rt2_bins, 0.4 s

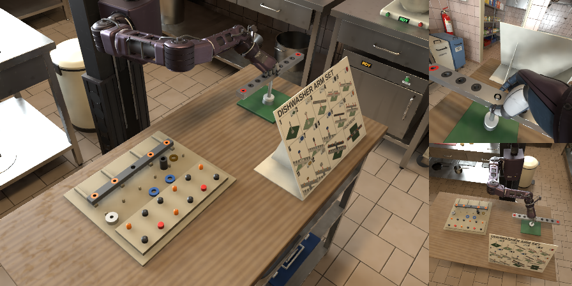R 554 152 153, 11 48 -87, 98 -17 2, 17, tips 13 20 104, 12 62 105, 5 38 53, -8 36 47, -18 35 43. Base. Camera 981 -1005 913, -37 64 -68, 86 51 1

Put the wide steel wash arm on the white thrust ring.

0 128 128 88 128 128 128 249 128 128 128 128 128 128 128 128 128 128 128 128 128 128 128 128 128 128
